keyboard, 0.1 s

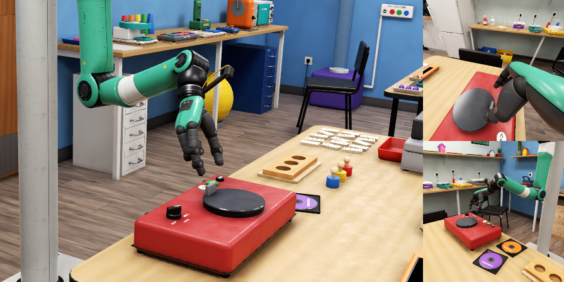R 21 450 1445, 42 88 -22, -46 0 -89, 45, tips 22 13 153, 22 103 155, 8 55 93. Camera 626, 2 26 96, 100 -6 0

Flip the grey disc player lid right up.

> d2 f13 w2 x5 thumb 0 1 0 index 0 -2 0
